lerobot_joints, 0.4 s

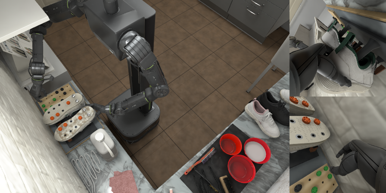R joints 65 45 -95 95 43 -39 45, 541 -149 176, -2 1 -100, 90 43 -1, 18, tips 13 18 105, 12 61 105, 6 37 62, -9 34 55, -18 33 50. L joints -20 20 -26 90 -10 31 -76, 394 96 127, 100 0 7, 0 100 1, 68, tips 14 7 104, 17 -71 106, 4 -75 106, -10 -77 103, -23 -77 91. Torso joints 861. Base. Camera 463 710 1271, -32 -37 -87, -76 65 0
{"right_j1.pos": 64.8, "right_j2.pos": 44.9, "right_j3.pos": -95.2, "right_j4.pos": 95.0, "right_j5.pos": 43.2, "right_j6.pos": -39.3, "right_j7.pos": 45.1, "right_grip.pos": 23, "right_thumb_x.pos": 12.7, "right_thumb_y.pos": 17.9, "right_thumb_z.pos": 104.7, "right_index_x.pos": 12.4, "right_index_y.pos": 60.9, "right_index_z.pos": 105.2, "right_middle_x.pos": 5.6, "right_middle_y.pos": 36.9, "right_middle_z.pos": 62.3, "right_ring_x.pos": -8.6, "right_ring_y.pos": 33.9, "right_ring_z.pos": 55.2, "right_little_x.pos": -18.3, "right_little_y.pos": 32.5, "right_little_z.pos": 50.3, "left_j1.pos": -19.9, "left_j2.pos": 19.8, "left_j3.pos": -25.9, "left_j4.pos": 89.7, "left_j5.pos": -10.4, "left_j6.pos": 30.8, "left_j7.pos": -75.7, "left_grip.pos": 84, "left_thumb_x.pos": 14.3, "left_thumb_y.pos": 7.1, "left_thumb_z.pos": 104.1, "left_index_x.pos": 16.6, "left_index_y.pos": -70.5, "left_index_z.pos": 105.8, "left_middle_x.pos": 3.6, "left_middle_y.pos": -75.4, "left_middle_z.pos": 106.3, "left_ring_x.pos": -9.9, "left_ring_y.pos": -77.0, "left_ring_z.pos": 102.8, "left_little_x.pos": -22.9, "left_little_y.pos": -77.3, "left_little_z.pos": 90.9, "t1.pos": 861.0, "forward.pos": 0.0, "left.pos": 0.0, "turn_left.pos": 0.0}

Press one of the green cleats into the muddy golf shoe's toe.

{"right_j1.pos": 53.2, "right_j2.pos": 39.5, "right_j3.pos": -94.1, "right_j4.pos": 79.1, "right_j5.pos": 32.7, "right_j6.pos": -28.1, "right_j7.pos": 49.0, "right_grip.pos": 23, "right_thumb_x.pos": 12.7, "right_thumb_y.pos": 17.3, "right_thumb_z.pos": 104.7, "right_index_x.pos": 12.3, "right_index_y.pos": 61.0, "right_index_z.pos": 105.2, "right_middle_x.pos": 5.5, "right_middle_y.pos": 36.9, "right_middle_z.pos": 62.3, "right_ring_x.pos": -8.7, "right_ring_y.pos": 34.0, "right_ring_z.pos": 54.7, "right_little_x.pos": -18.0, "right_little_y.pos": 32.5, "right_little_z.pos": 50.4, "left_j1.pos": -19.8, "left_j2.pos": 20.0, "left_j3.pos": -26.0, "left_j4.pos": 89.8, "left_j5.pos": -10.4, "left_j6.pos": 30.8, "left_j7.pos": -75.5, "left_grip.pos": 65, "left_thumb_x.pos": 11.3, "left_thumb_y.pos": -24.9, "left_thumb_z.pos": 106.1, "left_index_x.pos": 16.7, "left_index_y.pos": -53.2, "left_index_z.pos": 103.8, "left_middle_x.pos": 4.7, "left_middle_y.pos": -61.7, "left_middle_z.pos": 104.6, "left_ring_x.pos": -10.9, "left_ring_y.pos": -73.0, "left_ring_z.pos": 102.8, "left_little_x.pos": -21.9, "left_little_y.pos": -77.3, "left_little_z.pos": 90.9, "t1.pos": 860.6, "forward.pos": 0.0, "left.pos": -0.1, "turn_left.pos": 0.0}
